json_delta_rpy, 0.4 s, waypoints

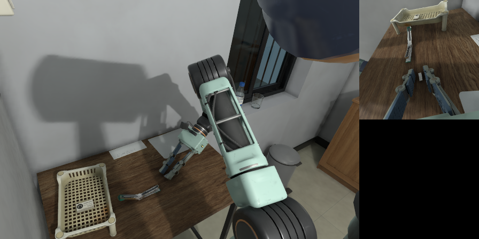R 455 -57 23, -14 79 -60, 98 18 0, 26. Camera -59 298 678, 67 -50 -56, -55 -83 8

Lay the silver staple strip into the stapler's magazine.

{"arm": {"rotation": {"roll": -0.1, "pitch": -0.1, "yaw": 0.0}, "grip": 0.04}}
